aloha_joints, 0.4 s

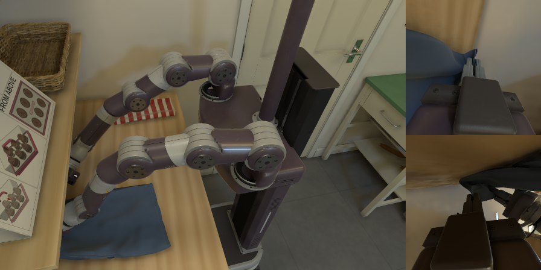R joints -4 86 23 28 109 42 44, 704 -7 893, 62 67 -41, -74 68 0, 4. L joints -8 87 1 61 21 -32 78, 740 141 895, 87 8 -48, 48 5 88, 9. Torso joints 817. Base. Camera 366 595 1755, -23 -66 -72, -96 25 7
[-0.134, 1.519, 0.016, 1.070, 0.371, -0.556, 1.362, 0.09, -0.066, 1.505, 0.407, 0.496, 1.905, 0.725, 0.760, 0.04, 0.817, 0.000, 0.000, 0.000]

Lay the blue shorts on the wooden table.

[-0.138, 1.345, 0.090, 1.276, 0.328, -0.645, 1.420, 0.08, -0.071, 1.236, 0.636, 0.640, 1.991, 0.756, 0.625, 0.00, 0.817, 0.000, 0.000, 0.000]
